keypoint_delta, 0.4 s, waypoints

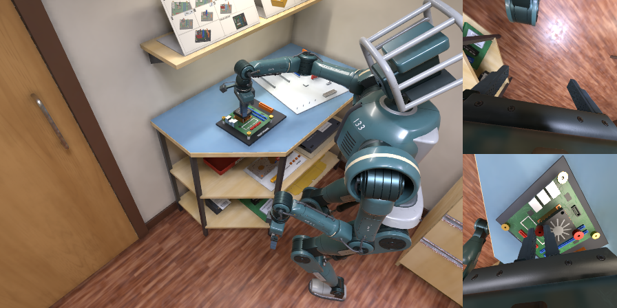R 40 797 994, 0 100 0, -35 1 94, 16. L 158 1027 541, 0 100 0, -31 0 -95, 110. Base. Camera 1697, -1 73 68, 100 2 0

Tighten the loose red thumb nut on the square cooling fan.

R499500501488500505513500495 L500500500 B500500500
